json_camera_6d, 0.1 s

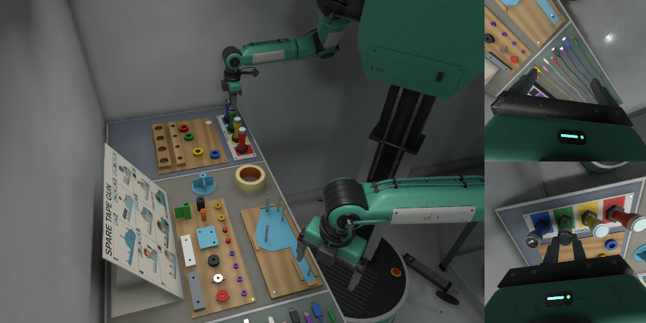R -39 -238 1487, -1 76 65, 27 63 -73, 26. L 180 232 764, 0 75 66, 82 37 -42, 110. Base. Camera 929, 1 -75 -66
{"right": {"position": [-0.039, -0.238, 1.487], "rotation": [0.964, -0.169, 0.206, 0.267, 0.632, -0.728], "gripper": 0.026}, "left": {"position": [0.180, 0.232, 0.764], "rotation": [0.565, -0.541, 0.623, 0.825, 0.375, -0.423], "gripper": 0.110}, "base": [0.000, 0.000, 0.000]}

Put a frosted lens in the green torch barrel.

{"right": {"position": [-0.038, -0.235, 1.490], "rotation": [0.964, -0.170, 0.206, 0.267, 0.631, -0.728], "gripper": 0.020}, "left": {"position": [0.180, 0.232, 0.764], "rotation": [0.565, -0.541, 0.623, 0.825, 0.374, -0.424], "gripper": 0.110}, "base": [0.000, 0.000, 0.000]}
